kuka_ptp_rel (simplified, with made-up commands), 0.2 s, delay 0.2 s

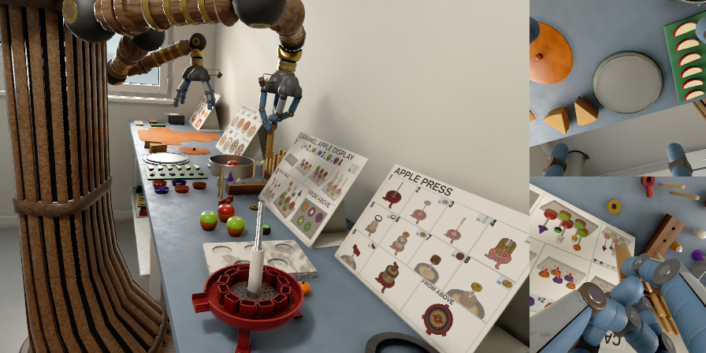R joints 30 96 -93 111 101 -81 -14, 573 4 300, -9 10 -99, -7 99 10, 0, tips 0 34 120, 19 0 182, -1 19 182, 18 0 147. L joints -49 -66 103 139 83 -115 138, 216 601 286, 0 0 -100, 71 -71 0, 195, tips 0 110 179, 110 0 179, 0 -110 179, -110 0 179. Torso joints 447. Base. Camera 495 -1229 479, 5 96 -28, 100 -2 9

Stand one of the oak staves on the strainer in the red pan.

R: PTP_REL {A1 5.57, A2 -0.46, A3 0.69, A4 2.61, A5 -0.16, A6 -1.77, A7 -7.91}
L: PTP_REL {A1 0.02, A2 0.04, A3 -0.07, A4 -0.03, A5 -0.09, A6 0.02, A7 -0.05}
